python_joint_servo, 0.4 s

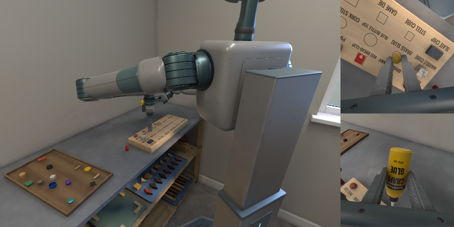R joints 57 18 -73 83 -97 34 -10, 676 158 162, 21 85 -49, 88 -38 -28, 42. L joints 71 42 -94 115 70 -81 -33, 513 187 82, 0 0 -100, -95 31 0, 19. Torso joints 861. Base. Camera -415 515 614, 82 -41 -40, -44 -90 2
right.servo_j([1.002, 0.310, -1.275, 1.454, -1.686, 0.599, -0.182])
right.gripper.move(0.042)
left.servo_j([1.242, 0.726, -1.633, 2.003, 1.224, -1.420, -0.570])
left.gripper.move(0.019)
torso.move(0.861)
base.move(0.000, 0.000, 0.000)

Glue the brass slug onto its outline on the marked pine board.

right.servo_j([1.002, 0.311, -1.275, 1.456, -1.686, 0.598, -0.183])
right.gripper.move(0.038)
left.servo_j([1.205, 0.720, -1.650, 1.958, 1.187, -1.393, -0.587])
left.gripper.move(0.014)
